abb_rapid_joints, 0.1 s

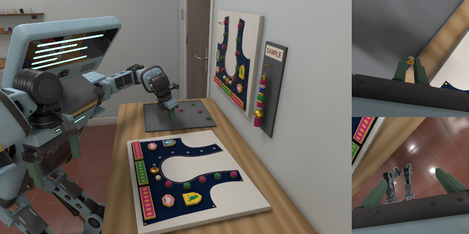R joints 151 52 -76 125 -56 107 -99, 357 -213 219, 0 0 -100, 0 -100 0, 110. L joints 114 87 -69 133 -102 101 -80, 398 436 60, 17 26 -95, 83 -56 0, 17. Torso joints 280. Base. Camera 811 -576 590, -33 84 -43, 93 36 -1
T_ROB_R: MoveAbsJ [150.9,51.6,-76.2,125.4,-55.7,106.8,-99.0], vmax, fine, tool0;
T_ROB_R: g_MoveTo 110.0;
T_ROB_L: MoveAbsJ [113.7,86.9,-69.5,133.4,-102.2,100.9,-80.1], vmax, fine, tool0;
T_ROB_L: g_MoveTo 17.1;
Set_torso [279.8];
Set_base [0.0,0.0,0.0];

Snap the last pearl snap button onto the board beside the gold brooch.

T_ROB_L: MoveAbsJ [111.0,87.2,-71.3,135.5,-113.4,101.7,-76.4], vmax, fine, tool0;
T_ROB_L: g_MoveTo 13.2;
Set_base [-0.1,0.0,0.0];
